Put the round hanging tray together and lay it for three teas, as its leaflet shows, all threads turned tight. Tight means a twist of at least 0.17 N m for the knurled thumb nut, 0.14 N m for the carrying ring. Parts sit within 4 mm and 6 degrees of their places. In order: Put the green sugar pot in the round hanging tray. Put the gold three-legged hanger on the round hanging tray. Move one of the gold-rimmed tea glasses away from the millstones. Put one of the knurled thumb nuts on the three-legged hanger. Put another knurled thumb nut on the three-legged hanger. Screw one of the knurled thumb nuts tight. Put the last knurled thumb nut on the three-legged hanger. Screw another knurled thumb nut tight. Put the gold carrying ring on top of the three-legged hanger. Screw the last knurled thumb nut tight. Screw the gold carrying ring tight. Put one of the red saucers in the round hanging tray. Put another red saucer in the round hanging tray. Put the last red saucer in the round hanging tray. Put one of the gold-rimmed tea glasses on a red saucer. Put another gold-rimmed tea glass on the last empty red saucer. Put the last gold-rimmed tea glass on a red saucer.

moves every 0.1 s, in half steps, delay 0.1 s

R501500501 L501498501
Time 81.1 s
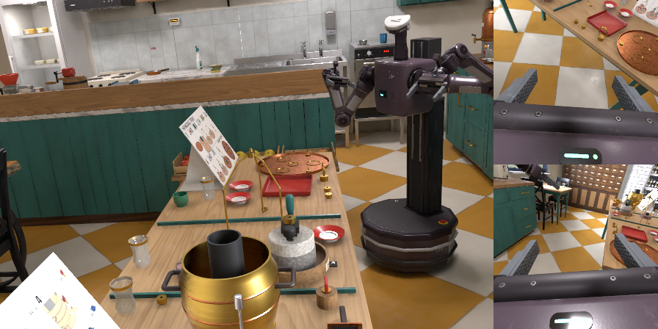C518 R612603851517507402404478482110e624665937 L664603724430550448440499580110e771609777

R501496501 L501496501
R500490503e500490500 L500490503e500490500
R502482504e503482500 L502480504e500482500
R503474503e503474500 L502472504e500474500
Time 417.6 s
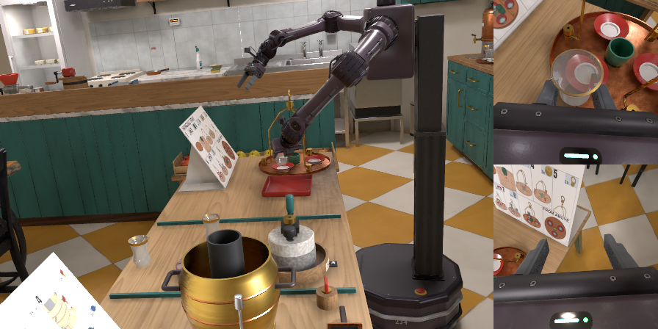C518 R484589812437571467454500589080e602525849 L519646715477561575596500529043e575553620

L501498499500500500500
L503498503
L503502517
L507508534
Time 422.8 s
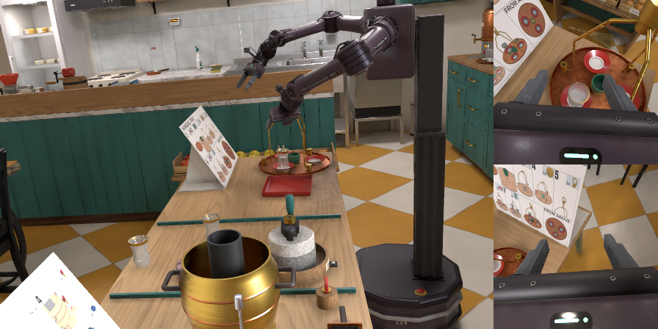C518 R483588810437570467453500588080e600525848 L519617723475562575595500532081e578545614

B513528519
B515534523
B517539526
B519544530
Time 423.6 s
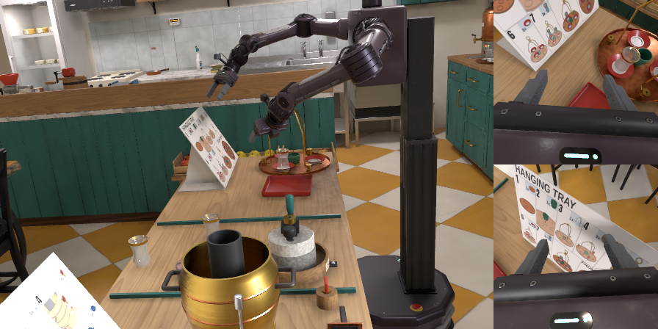C518 R451589754443570457440500580080e560525810 L500617674464562570589500546081e575545576

B526562541
L504498498 B527564543
B527565544
B527566544
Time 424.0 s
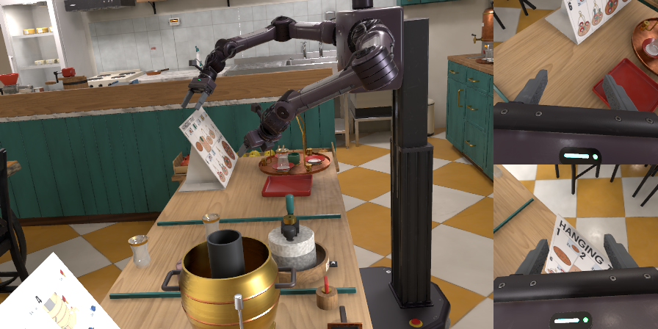C518 R431589705449571451430500572080e533524775 L490617632455562565582500557081e577545544

B527566544
B527564543
B526563542
B525561541
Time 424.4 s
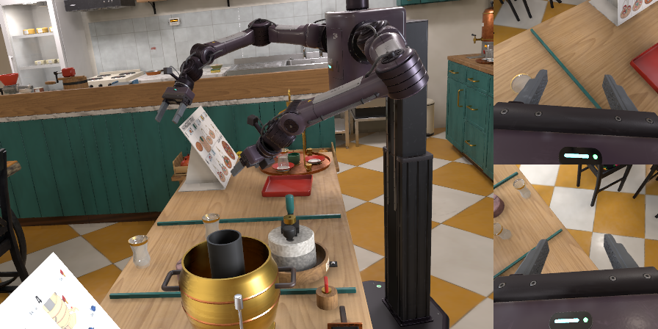C518 R417589651456571444421500561080e509524734 L486618586447562558574500568081e584545511

B525558540
B524555537
B522551534
B520546531
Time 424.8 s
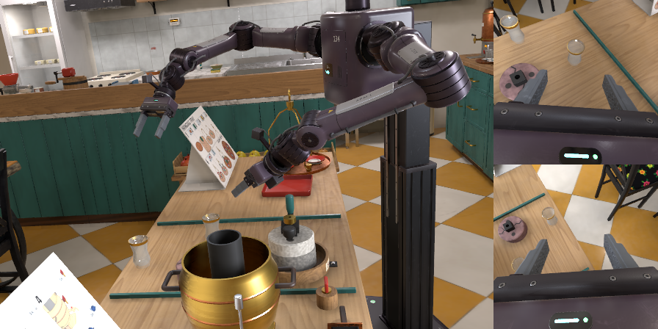C518 R412589601463571439414500551080e492524695 L487618545440561551565499576081e594545483

B518541528
B516537525
B513531521
B511525517
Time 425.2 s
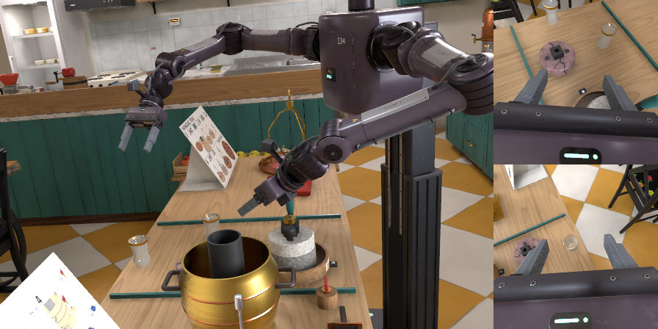C518 R411589564469571436410500544080e483524665 L491618516436561546558499581081e603545463

B509519513
B506513509
B503506504
hold
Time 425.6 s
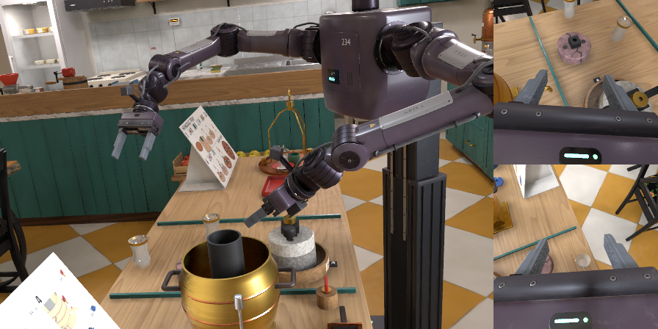C518 R412589547472571435408500540080e480524651 L494618502434561543554499584081e608545454

hold
hold
hold
hold
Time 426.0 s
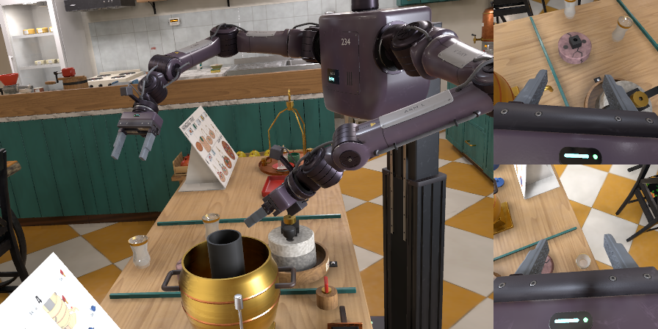C518 R412589547472570435408500540080e480524650 L494617503434562543554500584081e608545454

hold
hold
hold
hold
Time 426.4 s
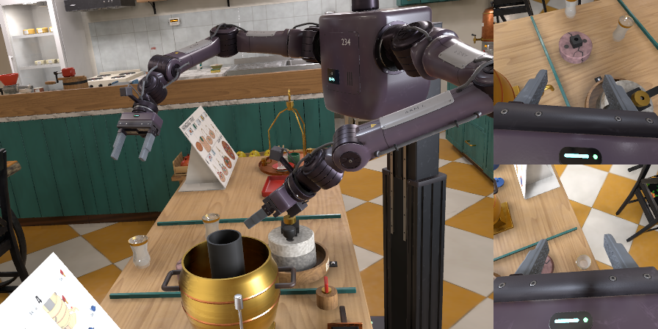C518 R412589546472571435408500540080e480525650 L494618502434562543554500584081e608545454

L500500506
L491504519500502500500
L482510538500504500500
L471516558499506501500
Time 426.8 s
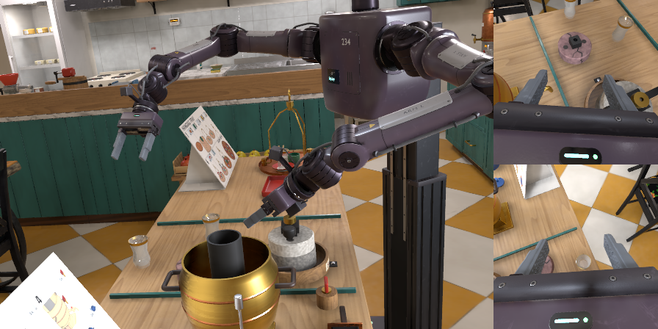C518 R412589547472571435408500540080e480525650 L493618504434562544555499584081e607546454

L465522574499508501500
L459526582500510500500
L458526587500510500500
L460524588500510500500
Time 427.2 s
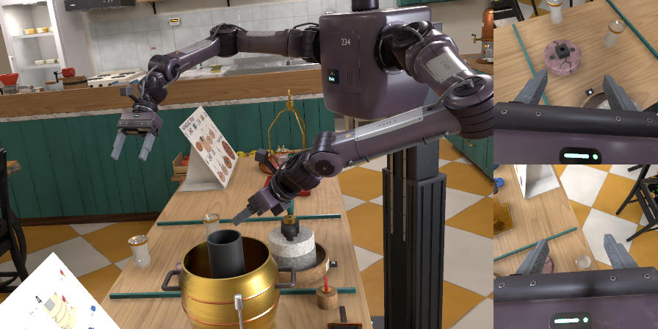C518 R412589547472571435408500540080e480525650 L485623518437561548560500580081e594555455

L462526588499512499500
L464530586497514500500
L467534586499514501500e422534537
L471540585500512500500
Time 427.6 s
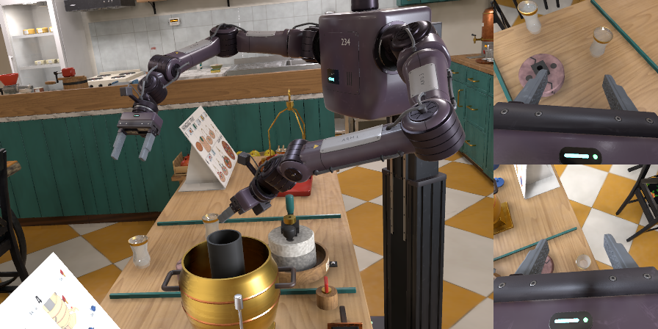C518 R412589547472571435408500540080e480524650 L476630538442562553567500574081e577564461

L473544582500512500500
L479548579500512500500
L482546573501512501500
L487538559501510501500
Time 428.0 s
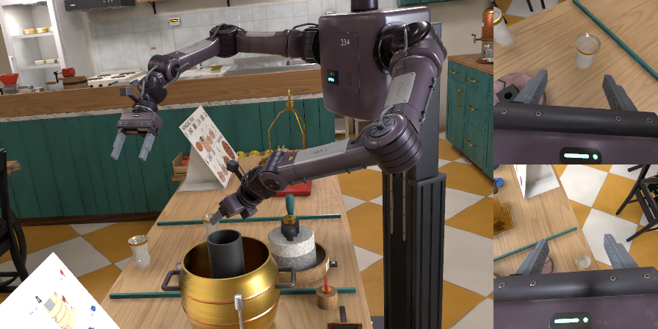C518 R412589547472571435408500540080e480525650 L470640556447562558574500567081e563572471

L490526540500506500500
L498514520
hold
hold
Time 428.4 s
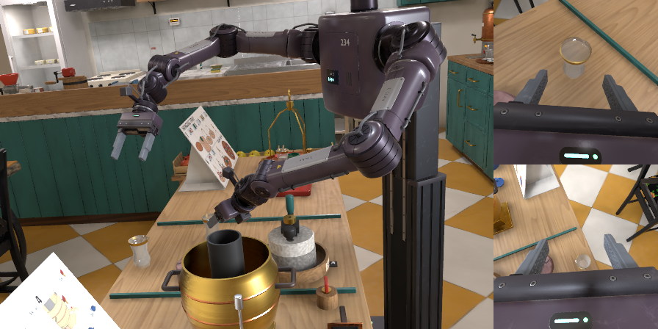C518 R412589547472571435408500540080e480525650 L467646566451562561578500563081e557576478

hold
hold
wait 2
L501500499
hold
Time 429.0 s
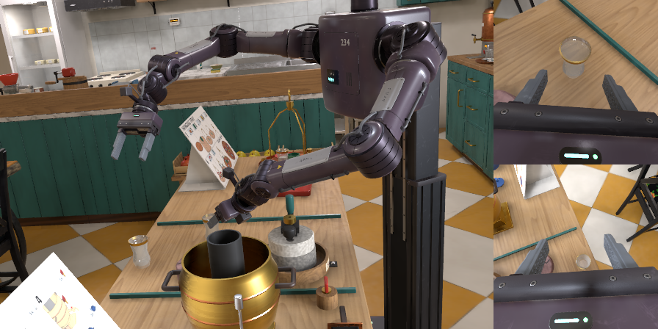C518 R412589547472571435408500540080e480525650 L467646566450562561577500563081e557576478

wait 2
L493508510
L480520522
L472532534
L468536538499500501500
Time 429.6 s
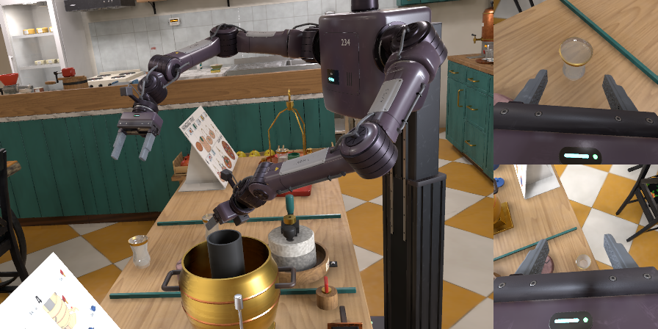C518 R412589547472571435408500540080e480525650 L465649568450562561578500563081e554577482

L472534536
L477530531
L484524523
L489516517
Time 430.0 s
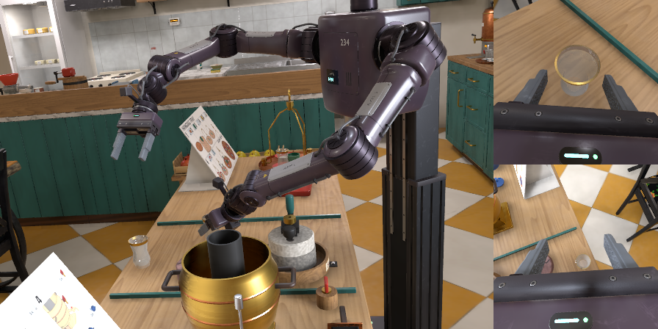C518 R412589547472571435408500540080e480525650 L458657576450562561578500563081e548581493

L495506509
hold
hold
L503498497501500501460
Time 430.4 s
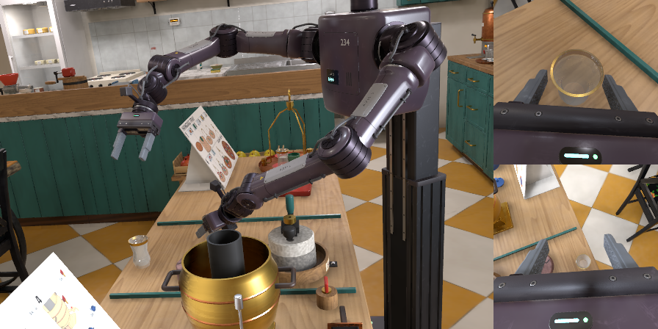C518 R412589547472571435408500540080e480525650 L456659579450562561578500563081e546582497

hold
L503498500500500500500
L503498500
hold
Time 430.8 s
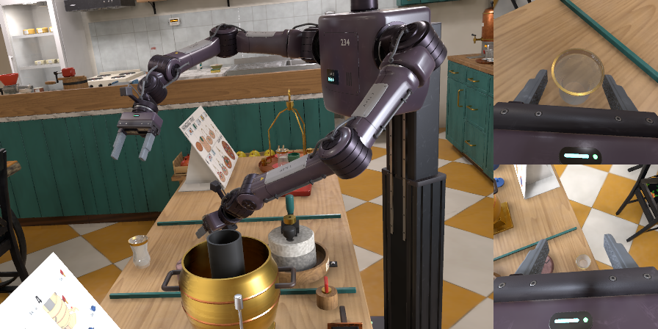C518 R412589547472571435408500540080e480525650 L456659578450561561578500563078e546582497

hold
hold
hold
hold
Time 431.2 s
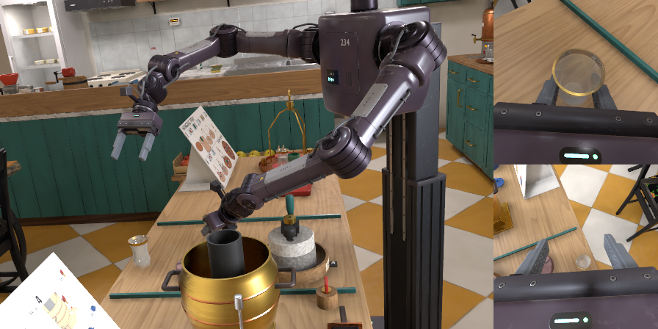C518 R412589547472571435408500540080e480525650 L456659578450562561578500563043e546582497

L503498500500500500497
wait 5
R506520503500506500500 L503486500
R507544510500514500500 L506472500
R509570514500520500500 L513456501
R512588517500522500500 L527446509500498500500
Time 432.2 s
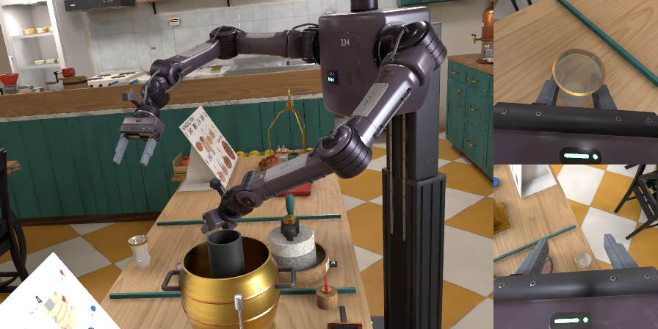C518 R412594548469571437410500544080e480527651 L456657578450562561578500563043e546581495

R516598518500520500500 L552440518500492500500
R515600519499516501500 L573440524500486500500
R516602518e500546492 L582444524500476500500
R518602519501504501500e499544486 L586454519501470501500
